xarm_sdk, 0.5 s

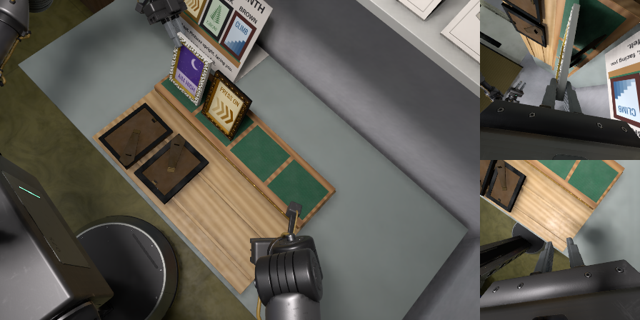R 465 -308 282, 9 25 -96, 80 -60 -7, 26. L 651 284 212, -10 -84 -54, 94 9 -32, 15. Base. Camera 308 -300 1108, 26 21 -94, 77 -63 8
right.set_servo_cartesian([465.2, -307.7, 282.4, -175.6, -14.6, 52.2])
right.set_gripper_position(203)
left.set_servo_cartesian([650.8, 283.8, 211.7, -149.4, 51.1, 120.2])
left.set_gripper_position(115)
base.move(0.0, 0.0, 0.0)

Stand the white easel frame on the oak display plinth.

right.set_servo_cartesian([465.0, -307.9, 282.4, -175.6, -14.6, 52.2])
left.set_servo_cartesian([648.4, 283.8, 199.6, -149.2, 51.1, 120.8])
left.set_gripper_position(1)
